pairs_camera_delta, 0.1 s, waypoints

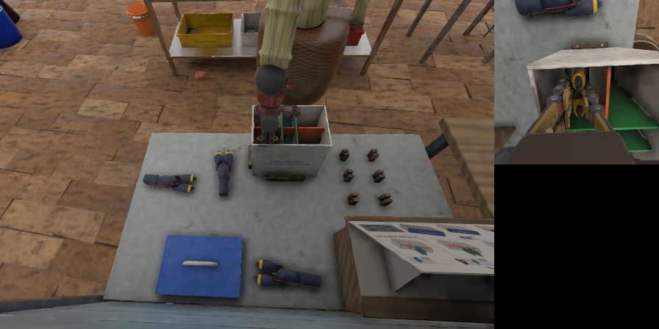R 74 -81 809, 5 49 87, 4 -87 49, 16. Base. Camera 821, -4 -48 -88

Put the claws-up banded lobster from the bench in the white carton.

position x=+0 y=+1 z=+2 rotation rx=+0.1 ry=+0.0 rz=+0.1 grip=+7
